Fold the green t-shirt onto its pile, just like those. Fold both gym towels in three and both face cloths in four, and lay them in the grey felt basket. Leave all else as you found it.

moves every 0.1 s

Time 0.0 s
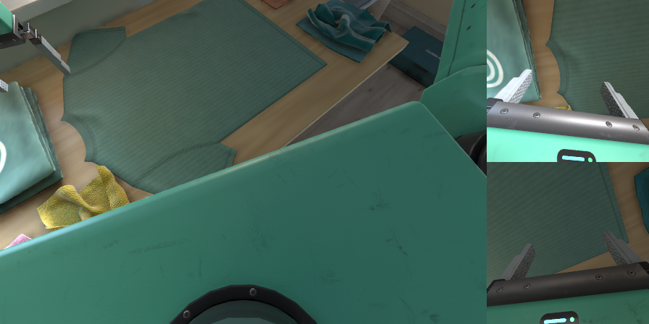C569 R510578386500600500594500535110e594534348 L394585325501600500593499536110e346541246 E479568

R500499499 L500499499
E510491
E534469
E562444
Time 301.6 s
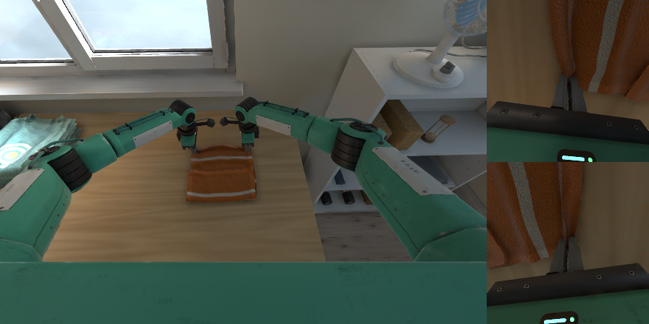C556 R506677387501600501497499600004e568596322 L448678384501600501502501400004e394601310 E500554

R501487492505501501500 L501487491505499501500
R502480488507501500500 L501480488506500501500
R502477485508500500500 L501477485507500500500
R503476481508500500500 L501475481509500500500
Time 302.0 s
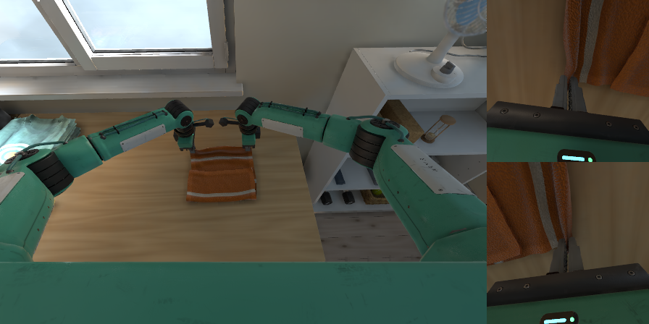C556 R506669381500599512498488599004e579593322 L449669378500599512502512401004e386599307 E500554

R503476476509500501500 L502476477510500500500
R503479473509500501500 L502478474509500500500
R503482471509500500500 L502482471509500500500
R503486469510500500500e520495496 L502486470510500501500
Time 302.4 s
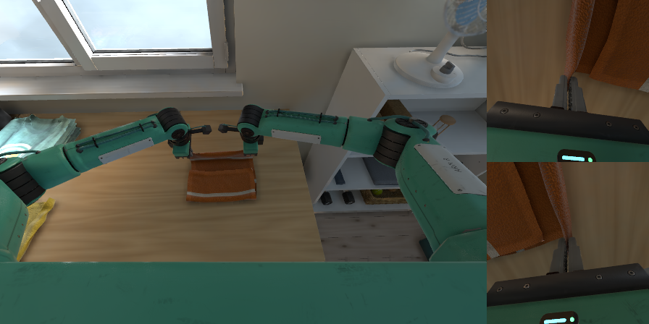C556 R507660369499597526498474597004e591590320 L449660367500597526502526404004e375597299 E500554

R503490468510500500500 L502490469510499501500
R503496468509500500500 L503495469509500500500
R503501468509500501500 L503499469509500500500
R503505469510500501500 L502504469509500500500e489504484
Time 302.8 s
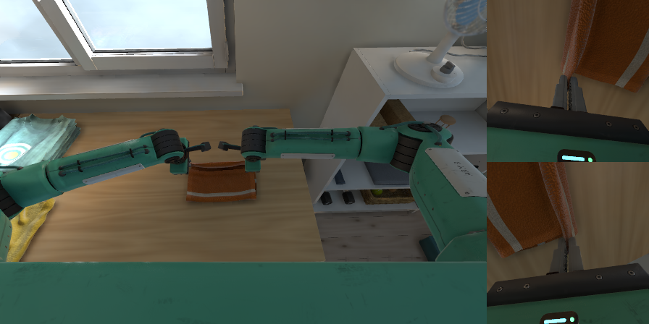C556 R508658355499592540498460592004e598591318 L450659353499592540502540408004e368598292 E500554

R503508470510500500500 L502509471510500501500
R502513472509500500500 L502513474510500501500
R502517476509500500500 L502516476509500500500
R502519480509500500500 L502517480509500500500
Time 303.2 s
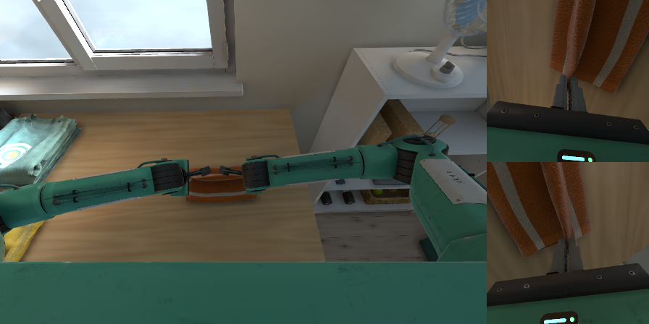C556 R508664345499586551498449586004e600597314 L451664343499586551502551414004e365602284 E500554

R502518483509501501500 L502518484509500500500
R502515488507501501500e498512494 L501516488507500500500
R501513492506500500500 L501512492506500501500
R500509495 L501508496504500501500
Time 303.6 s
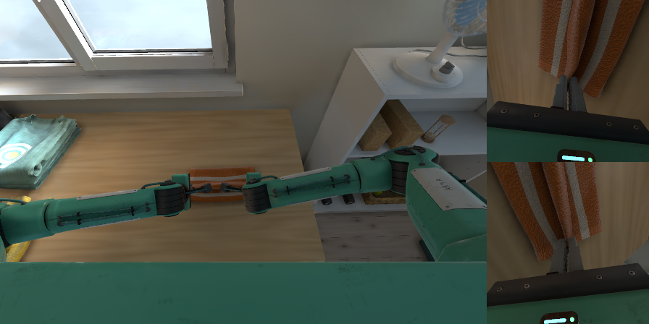C556 R509671339499580560499440580004e599604311 L451671338499580560502560420004e365608279 E500554

R501505497502500500500 L501505497502500500500
hold
R501500499 L500500499
hold
hold
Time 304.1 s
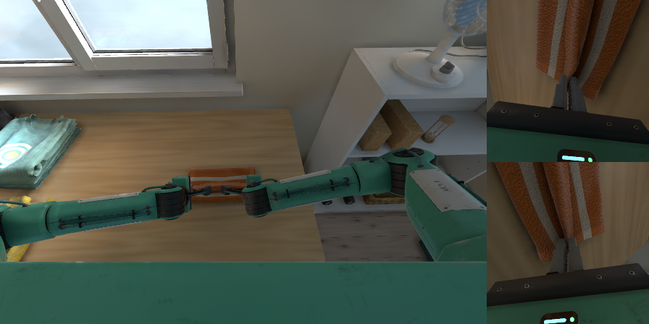C556 R509673339499579561499439579004e599605311 L451673337499579561502561421004e365608278 E500554

R500499498501500500500 L500499499501500500500
R500499497501499500510 L500499498501500500510
R500499497500499500500 L501498497500500500500
R501498498498500500512 L501497497499500500512
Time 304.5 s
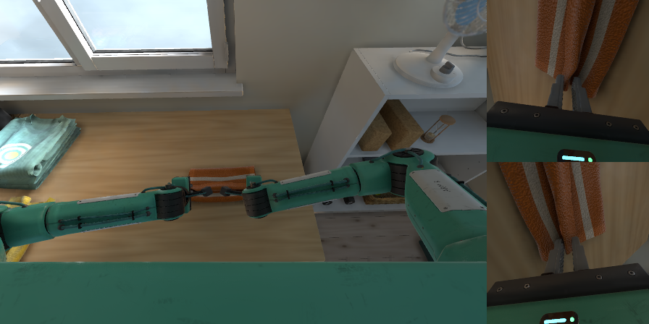C556 R509673338498579561498439579024e599605310 L451673337499579561502561421024e365609278 E500554

R501497498497500500500 L501496498497500500500
R501496497496500500511 L501495497495500500510
R501496496493500500500 L501496496493500500500
R500497496491500499500 L500498495491500500500
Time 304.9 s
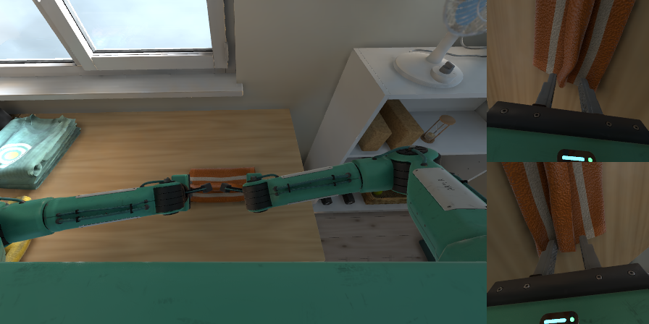C556 R509671337498584554498446584037e600603311 L451671335499584553502553416036e365607279 E500554

R500499497493500499500 L500499497493500500500
R501500498497500500500
R501500499498500500500 L501500499498500500500
R501500499497500500500 L501500498497500500500
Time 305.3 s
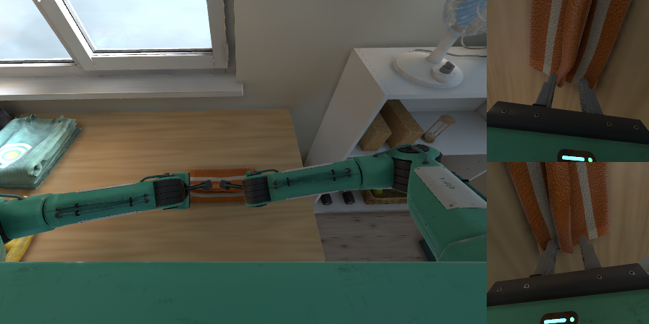C556 R509671336499588548498452588037e600602312 L451671335499588548502548412036e365606281 E500554

R501500499496500500500 L500500498496500500500
R501501498495500500500 L500500498495500500500
R500500497494500500500 L501500498494500500500
R500500496493500500500 L501501497494500500500
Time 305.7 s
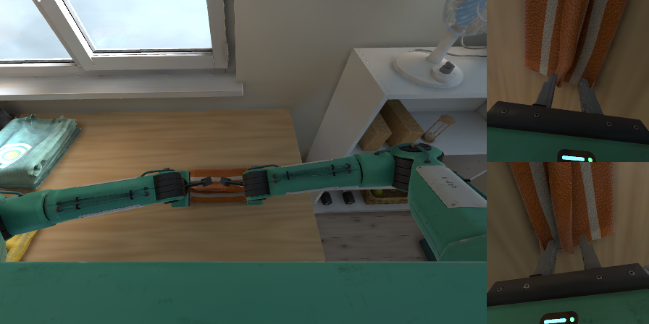C556 R509672336499591541498459591037e600602312 L451672334499591541502541409036e365605282 E500554

R500501495492500500500 L501501495493500500500
R501502494492500500500 L501501494491500500500
R501501493491500500500e499495503 L501501492490500500500e502495508
R501501491489500500500 L501501491489500500500
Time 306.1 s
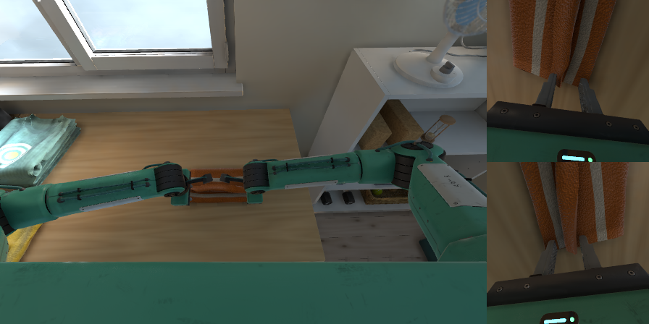C556 R509673333499596528498472596037e600600312 L451673332499596528502528404036e366604284 E500554

R501501488488500500500 L501501488488500500500
R501501485487500499500 L501501485487500499500
R501501479486500499500 L501501479487500499500
R501499475487500500500 L500500475487500500503
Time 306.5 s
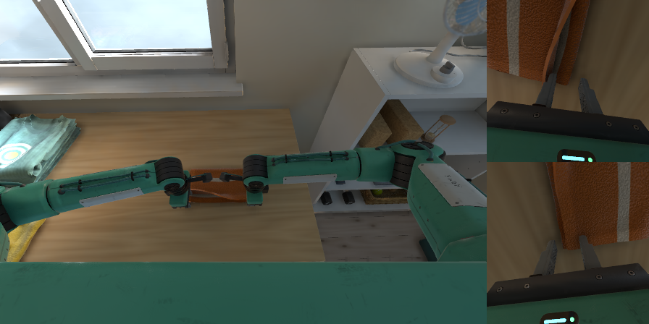C556 R509674325500600507498493600037e600600312 L451674324500600508502508400036e367603286 E500554

R501493481491503500500 L501493482490498500500
R500487491495505500504 L501486492494495500500
R500483497497507500500 L502483497498492500500
R500483499499510500500 L502483499499490500503
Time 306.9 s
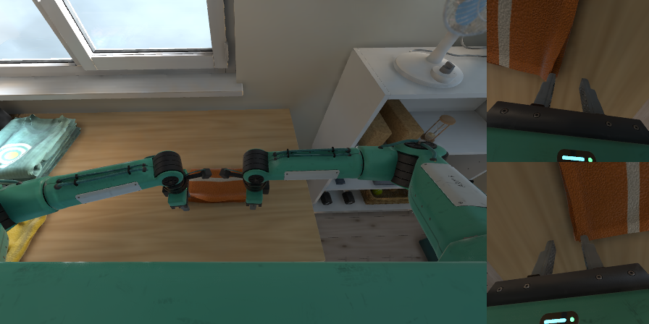C556 R509668322500600500507500600041e600600312 L452668321500600501512501401042e366602286 E500554

R499488500500512500500 L501488500500489500500
R499493500500513500500 L501493500500487500500
R499496500500513500500 L502496500500486500500
R499496501500513500504 L502497501500486500500
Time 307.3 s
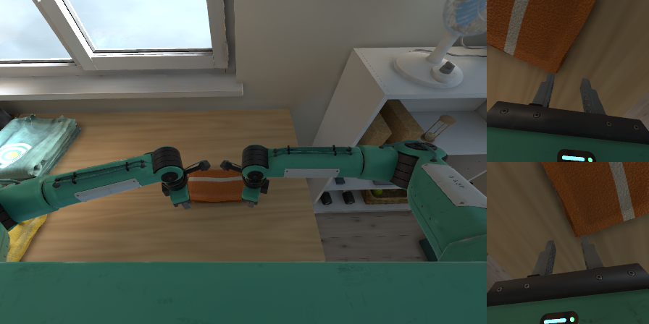C556 R508665322500600500524500597041e600601312 L452665321500600500529500404042e367602286 E500554

R499497501500514500500 L502496502500487500500
R499497501500514500500 L502496502500487500503
R500497502501513500500 L501497502500486500500
R500497503501513500500e498500501 L501497503501486500500
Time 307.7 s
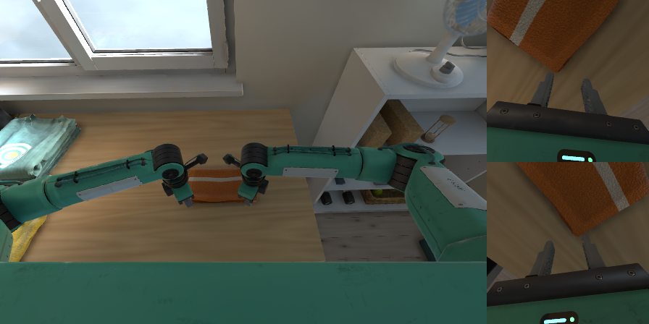C556 R508664323500600500546500589045e600602311 L453664323500600500551500414045e368604286 E500554

R499497504500514500500 L502497504501487500500e503501503
R499497504500514500503 L502497504500487500500e503500504
R499497504500513500500 L502497504500486500500
R499497505500513500500 L502497505500486500503
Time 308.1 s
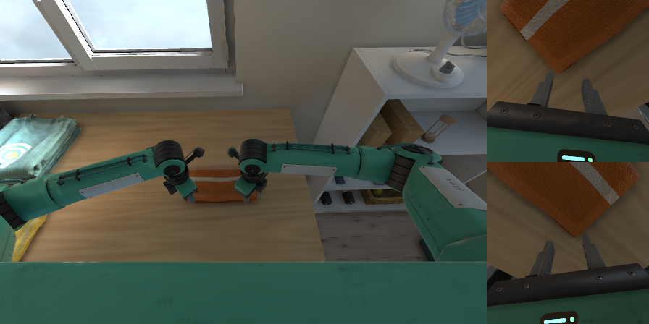C556 R507663326500600500564500577045e599603312 L453663325500600500568500426045e369604287 E500554

R500498505500514500500 L501497505500487500500
R499498505500514500504 L501498505500487500500
R499498506500513500500 L502498506500486500500
R499498506501513500500 L502498507500486500500
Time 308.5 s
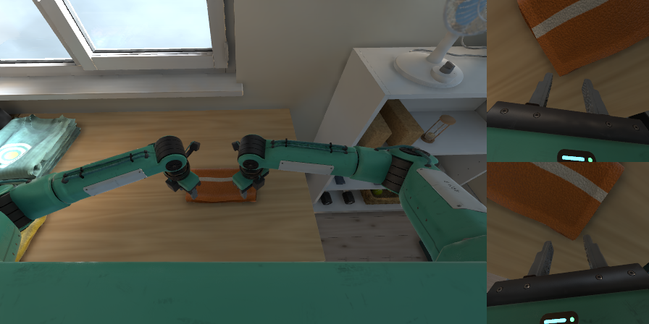C556 R507662329500600500579500562049e598605311 L454662328500600500582500442048e370606288 E500554

R499498507501514500500 L502498507500487500500
R499498508500514500500 L502498507500487500500
R500498508500513500500 L501498508501486500500
R500499508500513500500 L501498508501486500503
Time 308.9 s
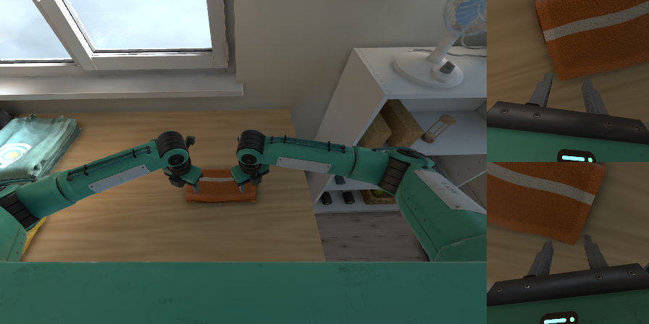C556 R506662333501600500590499544049e596606311 L454662332500600500592500461048e372608288 E500554

R499499508500513500500 L502499508500487500500
R499499509500513501500 L502499509500488500500
R499499509501512501500 L502498509500488500500
R499499508501511500500 L501498507500489500500
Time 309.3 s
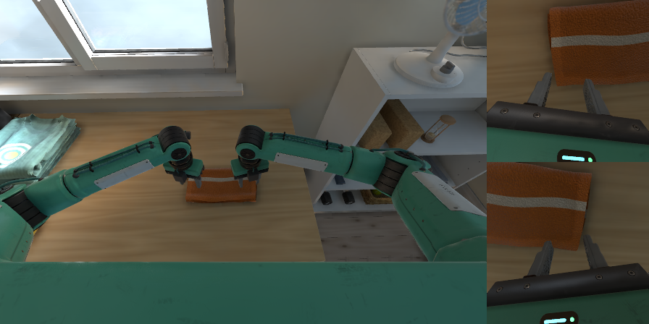C556 R506662337500600500597500525049e595608310 L455661336500600499598500479051e374609290 E500554

R499498507500510500500 L501499507500490500500
R499498507500510500500 L501499507501490500500
R500499507500508500500e497498503 L502499506501492500500
R500500506500507500500 L501499505500493500500
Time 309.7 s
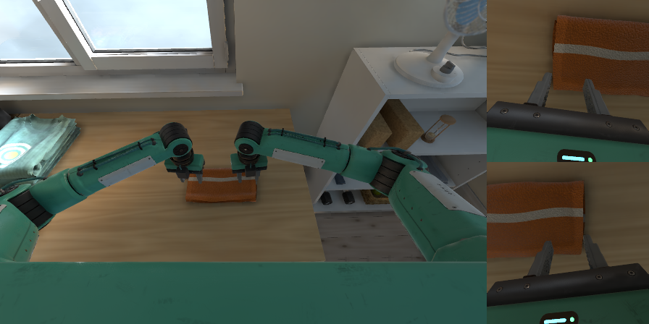C556 R505661340500600500599500512049e593608311 L455661339500600500600500493051e376610290 E500554

R500499505500506500500 L501499505500494500500
R500499503500505500500 L501499504500495500500
R500499502500504500500 L501499502500496500500
R500499502501503500500 L501499502500497500500
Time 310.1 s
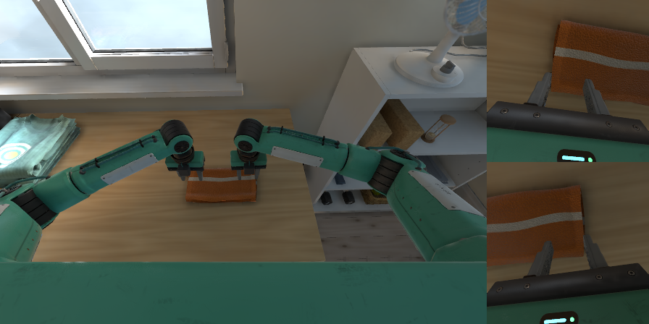C556 R505661342500600500600500504049e592608311 L455661341500600499600500500051e377611291 E500554

R500499502501502500500 L501499501500498500500
R500499501500501500500 L501499500501498500500
R501499500500501500500
L500499499500500500500
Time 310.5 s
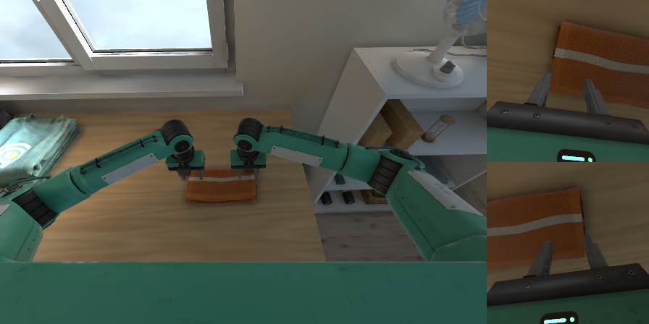C556 R505661343500600500600500502049e592608311 L456661341500600500600500503051e378611291 E500554

hold
hold
R500509499 L501510500e502500501
R499520499 L502520501
